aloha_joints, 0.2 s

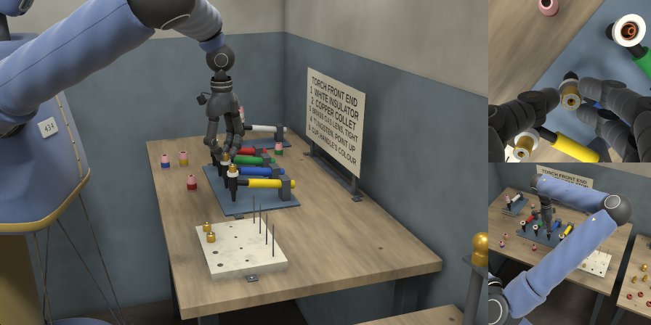R joints 120 18 -103 117 -74 23 135, 607 43 137, 0 0 -100, 59 81 0, 17, tips 0 -22 177, 15 17 178, -15 18 178. Torso joints 537. Base. Camera 731 -1221 611, -5 93 -37, 100 4 -2
[2.090, 0.318, -1.805, 2.044, -1.289, 0.404, 2.351, 0.11, 0.000, -0.022, 0.177, 0.015, 0.017, 0.178, -0.015, 0.018, 0.178, 0.537, 0.000, 0.000, 0.000]

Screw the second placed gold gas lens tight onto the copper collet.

[2.111, 0.316, -1.833, 2.047, -1.259, 0.410, 1.935, 0.20, 0.000, -0.027, 0.176, 0.015, 0.025, 0.178, -0.015, 0.026, 0.177, 0.538, 0.000, 0.000, 0.000]
